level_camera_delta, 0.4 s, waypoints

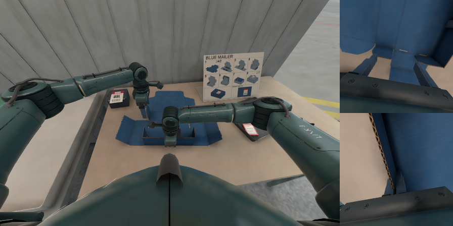R 1 520 275, -1 100 0, 0 0 100, 3. L -127 425 430, 0 100 1, 0 1 -100, 95. Base. Head 0 47. Camera 538, 0 73 68, 100 0 0

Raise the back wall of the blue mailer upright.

R501511499499499499497 L498501540500500500500 B500500500
